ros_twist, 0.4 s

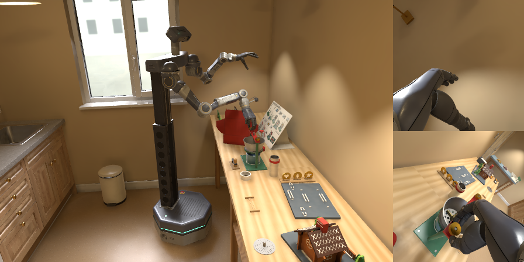R 608 -80 228, 0 1 -100, 64 -77 -1, 29, tips 15 24 124, 24 68 126, 6 68 125, -10 42 56, -22 41 51. L 520 420 599, 73 22 -64, -62 -19 -76, 96, tips 15 12 123, 21 -106 124, 4 -106 125, -13 -107 122, -28 -104 102. Base. Camera 907 -1926 942, -33 87 -37, 94 34 -4

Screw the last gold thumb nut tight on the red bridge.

right_twist: {linear: {x: 0.000, y: 0.002, z: 0.000}, angular: {x: 0.01, y: -0.01, z: 1.99}}
right_gripper: {position: 0.036}
right_thumb: {thumb_x: 0.000, thumb_y: 0.000, thumb_z: 0.000}
right_index: {index_x: 0.000, index_y: 0.005, index_z: -0.001}
right_middle: {middle_x: 0.000, middle_y: 0.004, middle_z: 0.000}
right_ring: {ring_x: 0.001, ring_y: -0.004, ring_z: 0.016}
right_little: {little_x: 0.000, little_y: -0.003, little_z: 0.011}
left_twist: {linear: {x: 0.000, y: 0.000, z: 0.000}, angular: {x: 0.00, y: 0.00, z: 0.00}}
left_gripper: {position: 0.096}
left_thumb: {thumb_x: 0.000, thumb_y: 0.000, thumb_z: 0.000}
left_index: {index_x: 0.000, index_y: 0.000, index_z: 0.000}
left_middle: {middle_x: 0.000, middle_y: 0.000, middle_z: 0.000}
left_ring: {ring_x: 0.000, ring_y: 0.000, ring_z: 0.000}
left_little: {little_x: 0.000, little_y: 0.000, little_z: 0.000}
cmd_vel: {linear: {x: 0.000, y: 0.000}, angular: {z: 0.000}}
